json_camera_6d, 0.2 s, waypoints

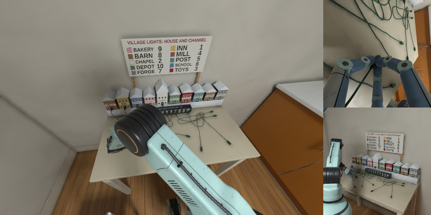R -52 211 713, 72 10 69, 69 5 -73, 5, tips 0 -13 145, 5 3 142, -11 8 146. Base. Camera 1503, 0 -70 -71
{"arm": {"position": [-0.052, 0.211, 0.713], "rotation": [0.112, -0.993, 0.031, 0.686, 0.055, -0.726], "gripper": 0.005, "thumb": [0.000, -0.013, 0.145], "index": [0.005, 0.003, 0.142], "middle": [-0.011, 0.008, 0.146]}, "base": [0.000, 0.000, 0.000]}

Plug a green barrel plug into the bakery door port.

{"arm": {"position": [-0.052, 0.210, 0.712], "rotation": [0.111, -0.993, 0.031, 0.684, 0.054, -0.727], "gripper": 0.000, "thumb": [0.000, -0.010, 0.144], "index": [0.007, 0.004, 0.143], "middle": [-0.009, 0.002, 0.144]}, "base": [0.000, 0.000, 0.000]}
